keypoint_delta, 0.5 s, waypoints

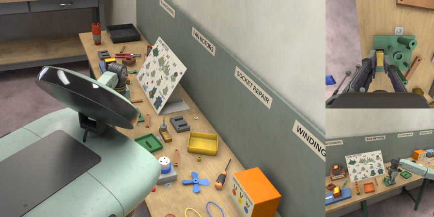R -166 995 1359, 6 100 8, 94 -8 34, 17. Base. Camera 1037, 2 58 82, 100 -3 0

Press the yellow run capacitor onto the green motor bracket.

R500502500486501495514499505 B500500500
